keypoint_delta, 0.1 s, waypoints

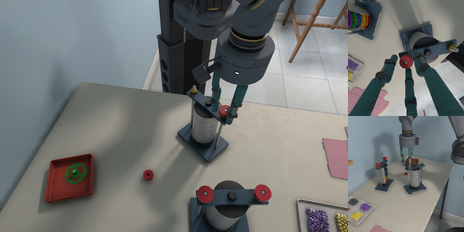R 120 433 330, -1 100 0, -93 0 36, 41. Base. Camera 657, -2 81 59, 100 2 0

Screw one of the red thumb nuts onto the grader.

R499499501482500506522501492 B500500500
